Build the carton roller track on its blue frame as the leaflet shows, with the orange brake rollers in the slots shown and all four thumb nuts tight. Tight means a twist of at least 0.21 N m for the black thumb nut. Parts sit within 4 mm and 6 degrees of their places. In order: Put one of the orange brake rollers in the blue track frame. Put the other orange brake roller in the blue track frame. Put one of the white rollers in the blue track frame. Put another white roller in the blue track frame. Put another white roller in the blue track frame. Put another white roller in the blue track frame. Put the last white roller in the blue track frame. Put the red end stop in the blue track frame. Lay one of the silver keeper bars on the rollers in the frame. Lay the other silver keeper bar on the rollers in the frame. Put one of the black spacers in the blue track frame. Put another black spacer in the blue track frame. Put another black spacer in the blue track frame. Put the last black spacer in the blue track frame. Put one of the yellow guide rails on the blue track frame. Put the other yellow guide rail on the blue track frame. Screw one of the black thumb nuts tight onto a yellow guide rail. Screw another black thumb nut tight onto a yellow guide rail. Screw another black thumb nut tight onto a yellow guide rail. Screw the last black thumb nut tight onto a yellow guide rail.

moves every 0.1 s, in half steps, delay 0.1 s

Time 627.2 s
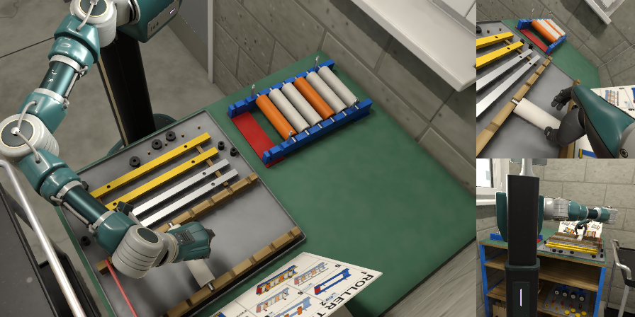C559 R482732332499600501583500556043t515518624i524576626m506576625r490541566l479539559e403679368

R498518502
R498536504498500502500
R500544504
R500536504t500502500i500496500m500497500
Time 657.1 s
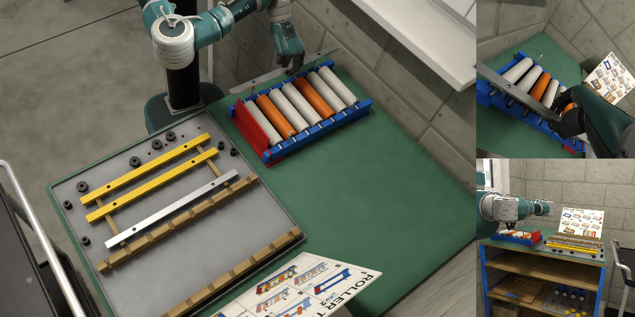C559 R546723466497600494550496414013t514533625i523561625m506561626r490543556l478542551e469676438

R500506502
R500506502t502518494i500493498m500489495
R500506502
hold
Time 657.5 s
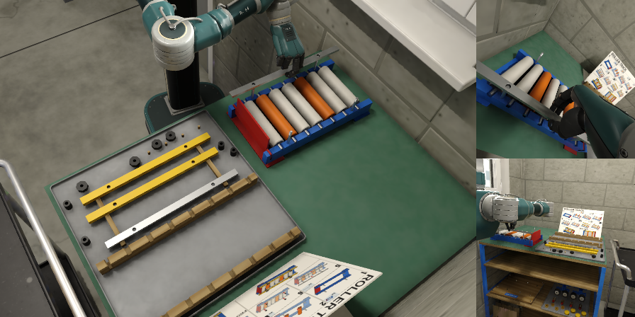C559 R546725466497600494550496414013t514533625i524561625m506561626r490543556l478542551e469677438

hold
hold
R500510502
R500522502
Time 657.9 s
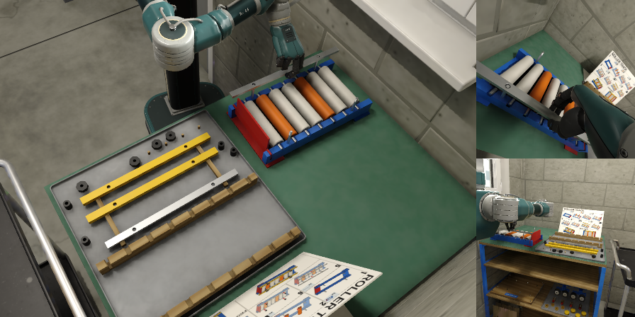C559 R546727465497600494550496414013t514533625i524561625m507561626r490543556l478542551e469677438

R500528502
R500526502
R500524504
R500522502t501514496i499495499m499492497
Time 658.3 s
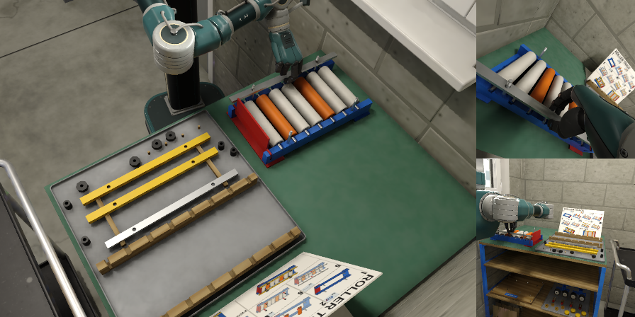C559 R546732466497600494550496414013t514533625i524561625m507561626r490543556l478542551e469681438

R500514502t500505499i500498500m500497499
R500504502500502500500t500499500i500501500m500501500
Rt500499500i500502500
R500502502500498502500t500499500i500503500m500502500
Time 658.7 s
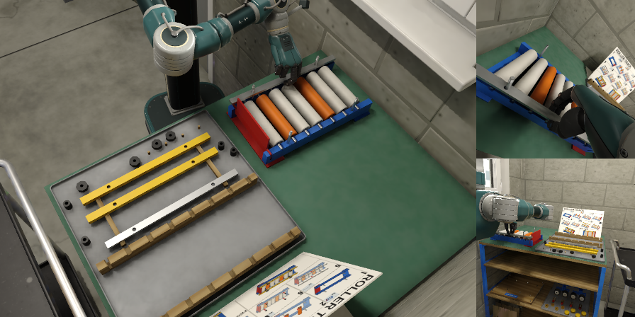C559 R546733466497600494550496413016t514531625i524562625m507562626r490543556l478542551e469682438

Rt500498500i500503500m500503500
Rt500495499i500507500m500506500r500499501l500499501
Ri500508501m500506500r500499502
Rt501497500i500508501m500506500r500498506l501498505
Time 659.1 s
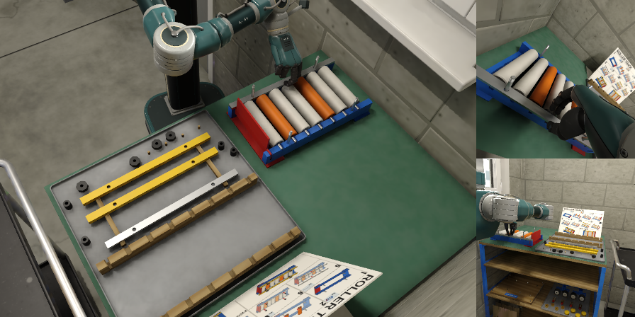C559 R546733466497600494551496414024t514527624i524567625m507565625r490542557l478541552e469682438

R500498502t501499500i500506501r500499504l501499504
R500478502i500505500r500498507l501498504e500484498
R498452498t500501500i500499500m500499500r500499506l500499505e498466496
R485430481t500504500i500498500m500499500r500499504l500500504
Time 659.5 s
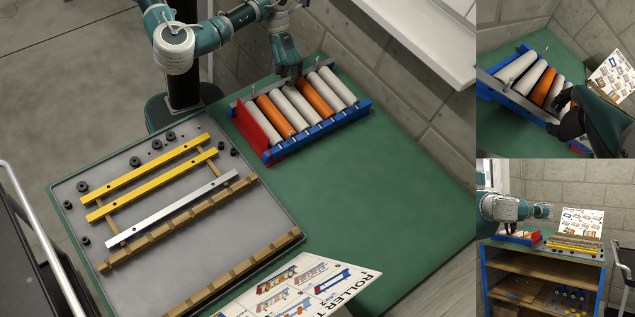C559 R546729465497600494551496414029t515526624i524572625m507569625r490540564l479539557e469678438

R467426461498500498500t501509498i499495499m499496499r499500500l500501501
R450450438496498496500t500500499i500497500m500498500r500500501l500500501
R439480423494498494500t500502499r500500501
R436496415494498494500t500505499i500497500m500497499r500500498l501500499e386496472
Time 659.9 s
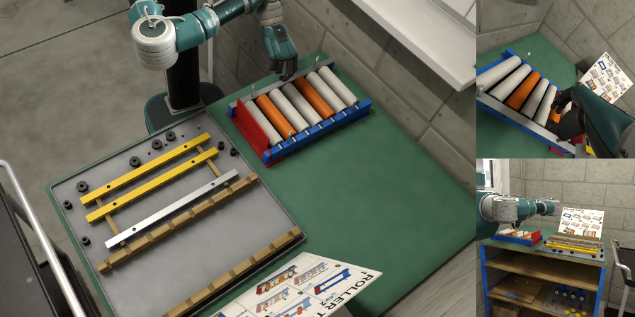C559 R536718453499600491551493414022t515530623i524568625m506566625r490540566l478539559e454673432

R436500415494498496500t500496501i500501500m500501500r500501500l501500500e387494480
R436500417494498496500t500495501i500499500m500500501r500500501
R436500417496498496500m500501501r500500501l500500501
R436500417496498496500
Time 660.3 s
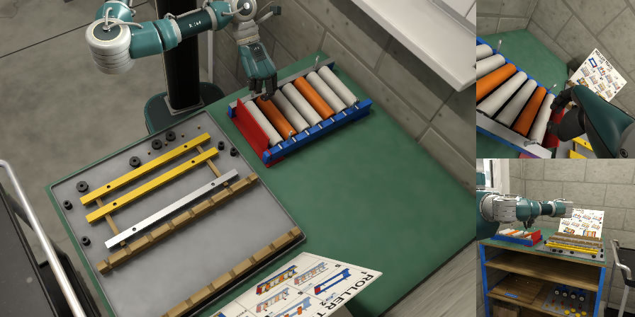C559 R520718432503599488552488416024t515527624i524567625m506566625r490540566l479539560e430673430

R436498415494498496500e397504513
R436500417494498496500e399498517
R436500417494498496500
R436498415494498494500
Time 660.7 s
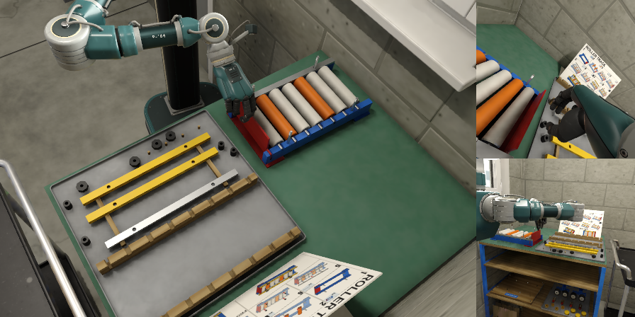C559 R508719416506599485553484417024t515527624i524566625m506566625r490540566l479539560e408674434

R436498415494500494500
R436500415494500496500e432502529
R438500417494498496500e440500530
R438498417494498496500e442498530
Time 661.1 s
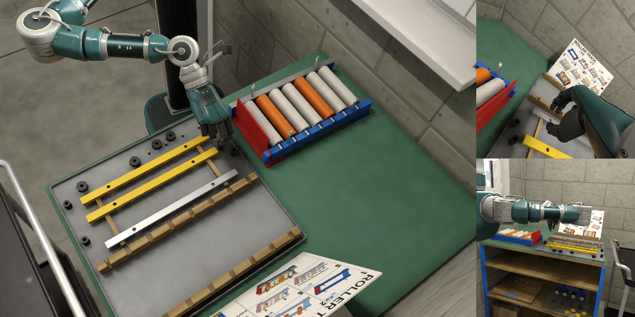C559 R493719395511598481554478418024t515527624i524566625m506566625r490540566l479539560e393674440

R436500415496498494500
R436500415496498494500
R436500415494498496500
R438506417492498495500
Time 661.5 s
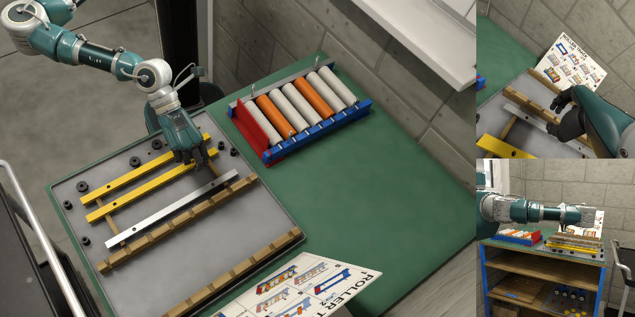C559 R480719379514597479554475420024t515527624i524566625m506566625r490540566l479539560e385675445

R441522424494498494500
R456554445496500496500
R474578468e504520498
R493576489
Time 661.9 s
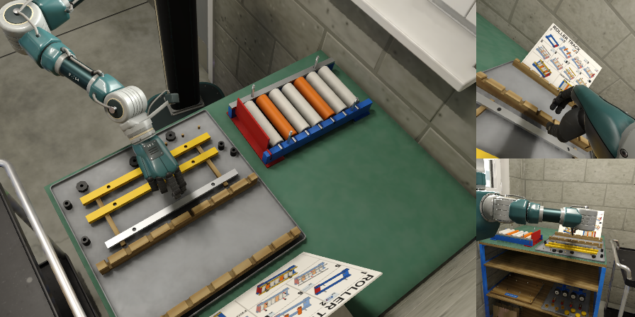C559 R470732366517596477554471421024t515527624i524566625m506566625r490540566l479539560e383678447

R500556500
R502530504
hold
hold
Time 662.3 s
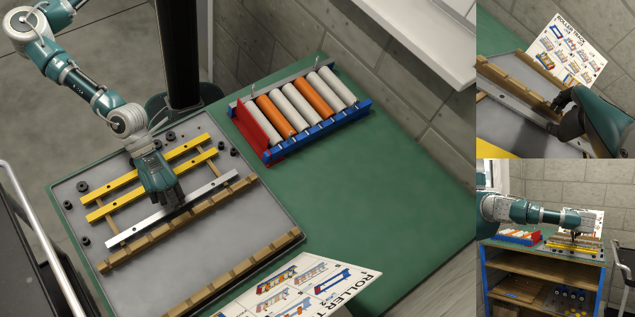C559 R470737366517596476554471421024t515527624i524566625m506566625r490540566l479539560e384681446

R502518504
R504534502
R502540502
R502532502498500500500
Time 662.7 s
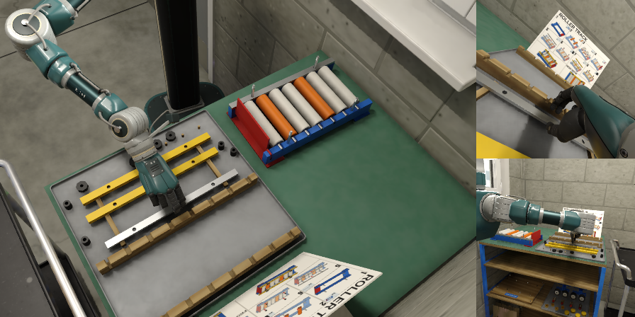C559 R471744366517596476554471421024t515527624i524566625m506566625r490540566l479539560e385683446

R497520510
R493508516
R491500515502500502500
R493500512506500504500
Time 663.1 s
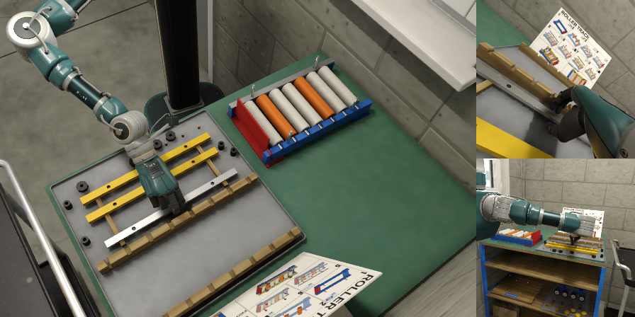C559 R469746368516596477554472421025t515527624i524566625m506566625r490540566l479539560e384685447

R500500504513500509500
R504498498519500513500
R508496497525500518500
R508496499525500518500e540474473
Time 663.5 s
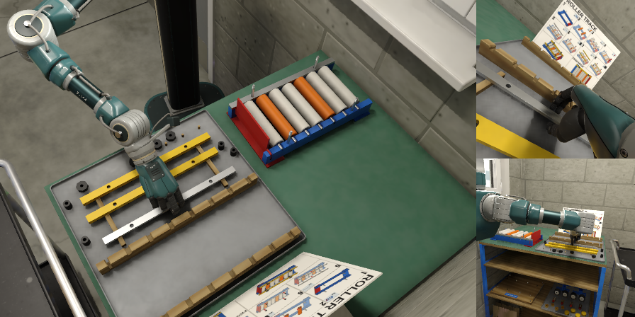C559 R469746368508599489556487418024t515527624i524566625m506566625r490540566l479539560e388681444

R506498500521498514500
R502498500513498509500t500503500i500498500m500497500
R500500502508500507500t500505500i500496500m500495500
R502500502i500496500m500495500
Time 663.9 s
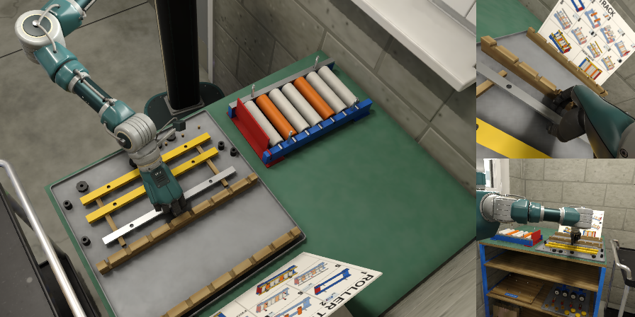C559 R469746367500600500557500418018t515530624i524564625m506563626r490540566l479539560e394678440

R502500502500502500500t500504500i500496500m500495500
Rt500504500i500495500m500500499
R500500504t500499500i500495500
Rt500504499i499499500m500497499
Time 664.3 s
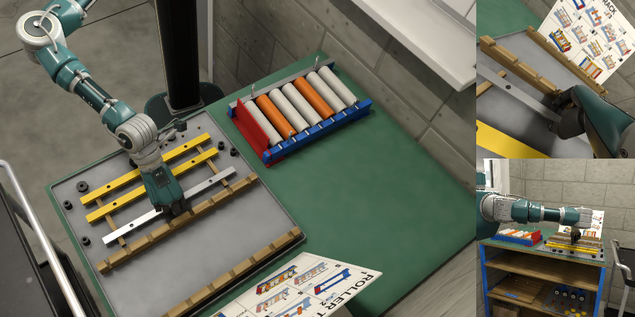C559 R469746367500600500556500417016t515530625i524561626m506562625r490540566l479539560e394678440

Rt501510497i499496498m500493498r500500498l500500498
Rt501518494i498494497m499491497r500500497l501500497
R500494502i499493497m499491497
R500472502i499493498r500500497l501501497
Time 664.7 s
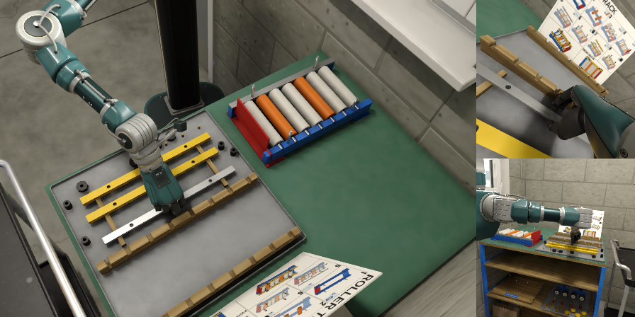C559 R469746368500600501556500417013t515533624i523561625m506561625r490540563l479539557e394678440

R502444502t502516495r500500497
R504414504m500491496l500500498
R506396506i499492497r500500497l500500498
R521394516e502462500
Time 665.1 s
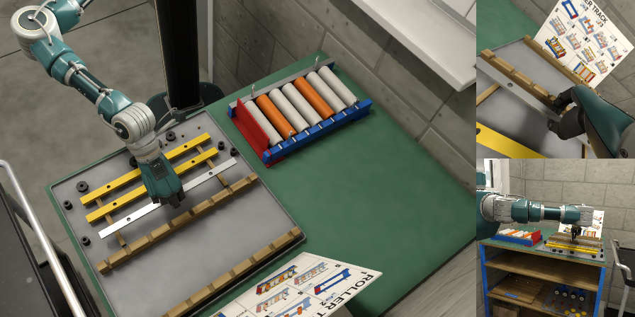C559 R470731368500600500556500417013t516532624i524561625m506560625r490540560l479540554e392673441

R542408529r500501497l500501498e515462493
R567442543e529472486
R586476554500502502500
R596494559i499493498r499501499l500501499
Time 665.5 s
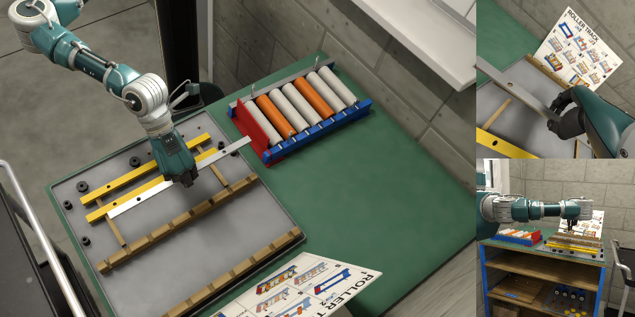C559 R485718377500600500555500417013t516532624i524560625m506560625r490541558l479541552e397667439

R598496561
R596496561
R596498561t501516495r500501499l500501499e562494480
R596498561500502498500e572490481
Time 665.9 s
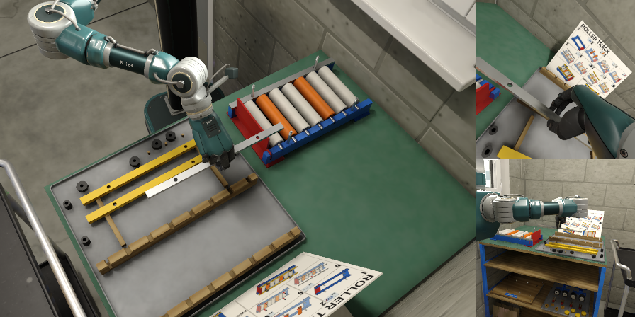C559 R503718387500600500555500417013t516532624i524561625m506560625r490542557l478542552e410666434

R596498559e577490484
R596498559e583496486
R596498559e587496490
R596498561500500500500e591498495
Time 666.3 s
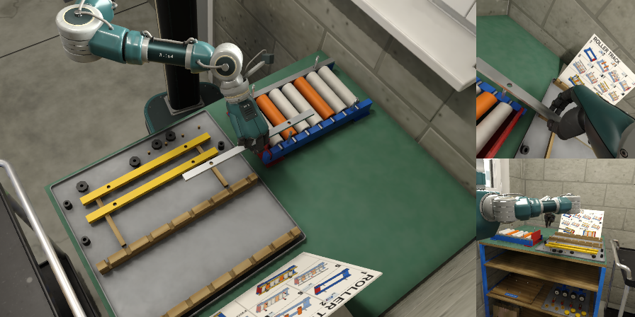C559 R526718401500600500554500416013t516532624i524561625m506560625r490542556l478542551e426664431

R594498561e590494501
R596496561500502500500
R596496559
R596498561
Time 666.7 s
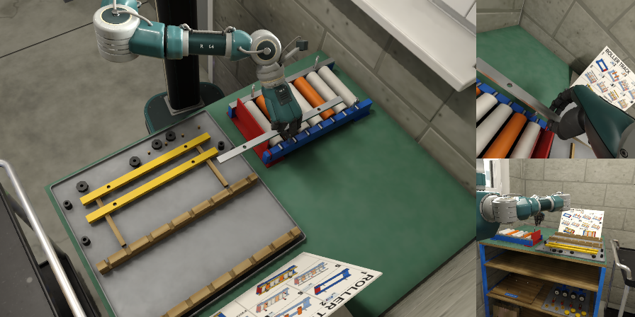C559 R544717411500600500553500415013t516532624i524561625m506560625r490542556l478542551e447664431

R596500561
R594500559e596500529
R590504557e594498535
R567516543500502500500
